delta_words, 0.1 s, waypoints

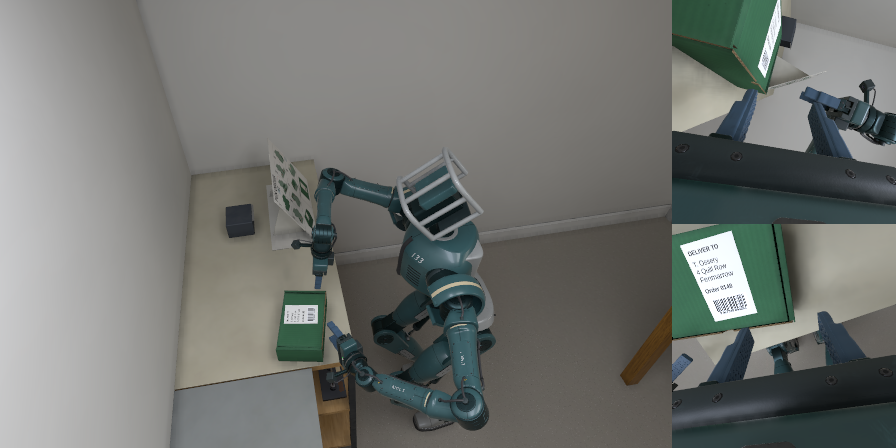R -112 1293 1063, -14 99 0, -1 0 100, 72. L -63 1337 867, -51 13 85, -6 -99 12, 58. Base. Camera 1464, -3 70 71, 100 4 0

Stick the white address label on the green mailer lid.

R right 7 up 26 away 51 tipright 1 open 8 L left 3 up 27 near 48 tipaway 0 open 9 B500501500
